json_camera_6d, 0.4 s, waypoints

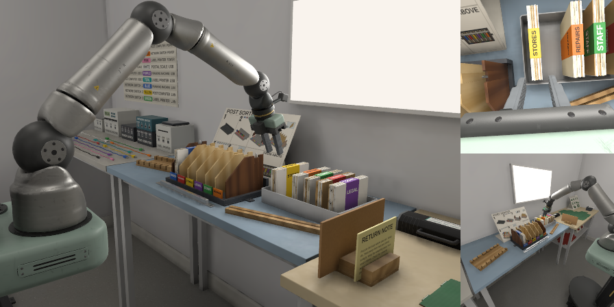R 141 -13 1261, 28 86 43, 64 16 -75, 36. Base. Camera 1238, 0 -98 -21
{"arm": {"position": [0.141, -0.013, 1.261], "rotation": [0.715, -0.488, 0.501, 0.639, 0.163, -0.752], "gripper": 0.036}, "base": [0.000, 0.000, 0.000]}

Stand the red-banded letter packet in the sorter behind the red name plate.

{"arm": {"position": [0.265, 0.014, 1.158], "rotation": [0.717, -0.492, 0.494, 0.632, 0.159, -0.758], "gripper": 0.036}, "base": [0.000, 0.000, 0.000]}
